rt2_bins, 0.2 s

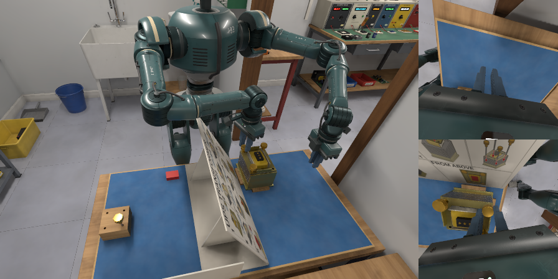R 388 14 134, 0 0 -100, -99 -12 0, 24. L 541 226 104, 0 0 -100, 97 -23 0, 13. Base. Camera 869 -382 693, -67 34 -66, 42 91 4

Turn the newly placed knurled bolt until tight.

0 128 128 128 128 128 133 166 128 128 128 128 128 128 224 128 128 128
